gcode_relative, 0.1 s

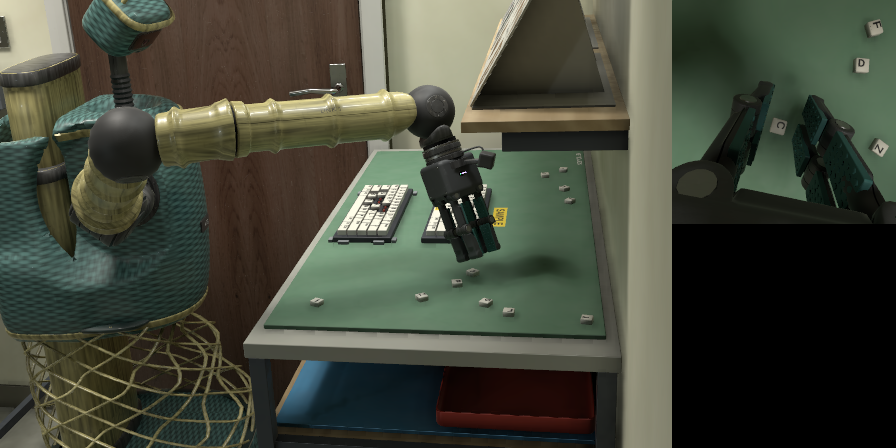R 812 -524 62, 31 -28 -91, -67 -74 0, 30. Base. Camera 804 -1936 600, -14 93 -33, 99 13 -7

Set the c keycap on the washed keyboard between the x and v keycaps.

G91 G1 X1.1 Y-0.9 Z-5.8
